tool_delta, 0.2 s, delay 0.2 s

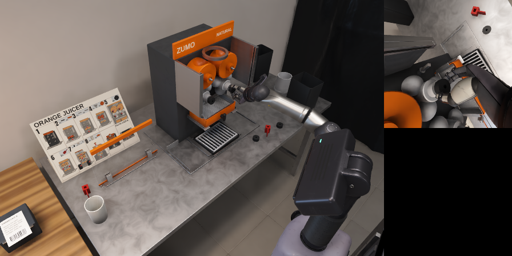R 190 756 1090, -66 1 75, 20 97 17, 26, tips 12 18 104, 21 57 105, 5 57 105, -9 37 47. Base. Camera 1775, 0 68 74, 100 0 0

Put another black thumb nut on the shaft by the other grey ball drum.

R500498501500499615485t504522494i498489497m499492498r500500500 B500500500
